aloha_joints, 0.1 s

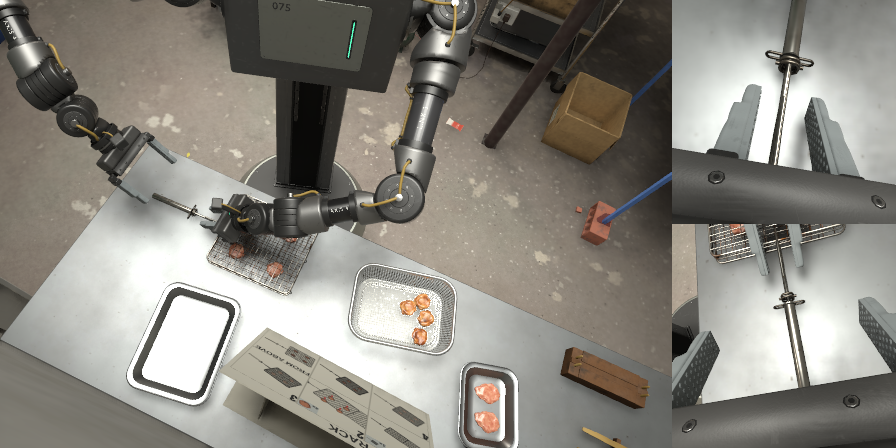R joints 37 88 -70 128 -28 8 -132, 337 -328 127, 22 67 -70, 95 -31 0, 110. L joints 64 -2 -104 80 -29 3 -125, 376 -209 29, -23 -73 -64, -95 31 0, 36. Torso joints 783. Base. Camera 876 32 1137, -43 6 -90, -8 99 11
[1.109, -0.035, -1.818, 1.388, -0.504, 0.056, -2.181, 0.33, 0.643, 1.540, -1.230, 2.241, -0.496, 0.143, -2.297, 1.00, 0.783, 0.000, 0.000, 0.000]

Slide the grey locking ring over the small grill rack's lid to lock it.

[1.115, -0.097, -1.825, 1.348, -0.530, 0.031, -2.153, 0.33, 0.641, 1.541, -1.231, 2.239, -0.494, 0.146, -2.299, 1.00, 0.783, 0.000, 0.000, 0.000]
